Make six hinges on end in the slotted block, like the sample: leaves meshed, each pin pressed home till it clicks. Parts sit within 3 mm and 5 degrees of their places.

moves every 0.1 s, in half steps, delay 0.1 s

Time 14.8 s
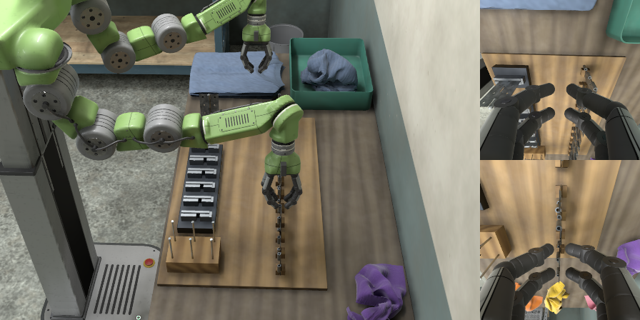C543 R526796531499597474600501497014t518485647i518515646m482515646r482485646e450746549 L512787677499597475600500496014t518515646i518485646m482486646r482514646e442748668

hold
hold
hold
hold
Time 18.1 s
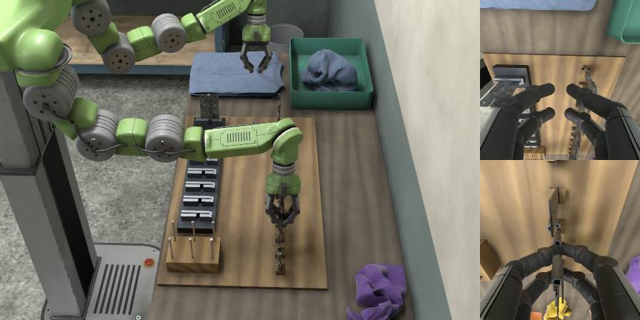C543 R526809531499597474600500496000t518496646i518508646m482505645r482495645e449753549 L511787677499597475600500496014t518515646i518485646m482486646r482514646e442748668

R481422507500482500500r500521488
R466442514502464501500
R457472518503450503500
R452494520503442503500
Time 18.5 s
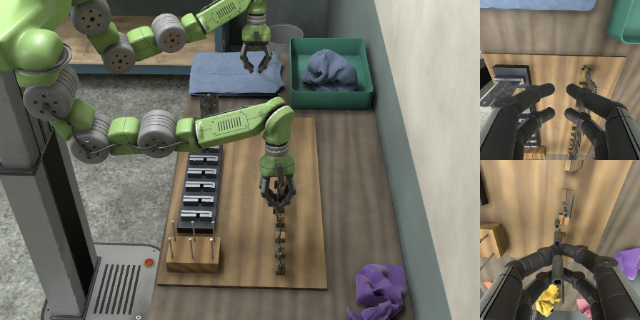C543 R522797533504597475599499515000t518495646i518507646m482505645r482495645e445751550 L511787677499597475600500496014t518515646i518485646m482486646r482514646e442748668

R449506522501440504500
R449508522501440504500
R449508522503440503500
R449508522503440503500
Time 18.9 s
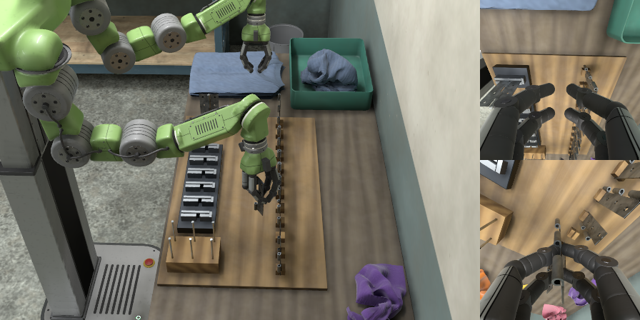C543 R511798539514597481580501560000t518495646i518507646m482505645r482495645e429762551 L511787677499597475600500496014t518515646i518485646m482486646r482514646e442748668

R449508522503438503500
R451510522503438503500
R449510522503438505500
R447510523503440505500
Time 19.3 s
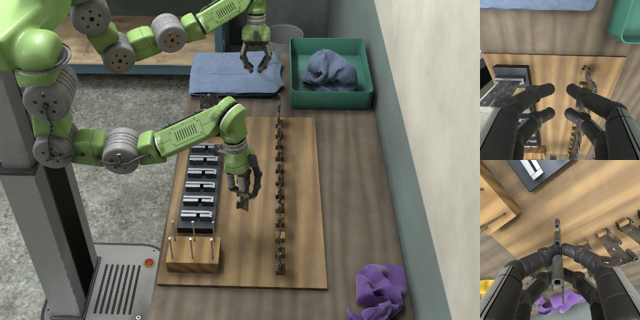C543 R500800544518598490544501590000t518495646i518507646m482505645r482495645e417768551 L511787677499597475600500496014t518515646i518485646m482486646r482514646e442748668

R438512522503442505500
R429518519504446508500
R426520514503462509500
R428520509503478511500
